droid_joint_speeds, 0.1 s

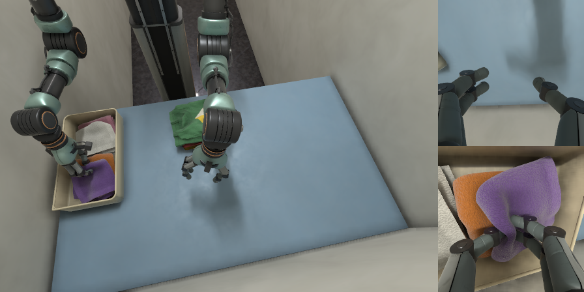R joints -1 6 100 8 -85 -5, 476 -259 68, 26 4 -97, 96 10 26, 1, tips 0 -12 144, 12 7 145, -12 6 145. L joints 20 -5 90 9 -100 -102, 558 149 157, 17 -24 -95, 28 94 -19, 63, tips 0 41 145, 12 -39 147, -12 -40 147. Torso joints 800. Base. Camera 728 183 760, -40 3 -92, 9 100 0

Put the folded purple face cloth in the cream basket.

[-0.01, -0.02, -0.03, -0.04, -0.02, -0.01, 1.00, 0.000, 0.000, 0.000, 0.000, 0.000, 0.000, 0.000, 0.000, 0.000, 0.00, 0.01, 0.00, 0.01, 0.00, 0.00, 0.50, 0.000, 0.000, 0.000, 0.000, 0.000, 0.000, 0.000, 0.000, 0.000, 0.000, 0.000, 0.000, 0.00]
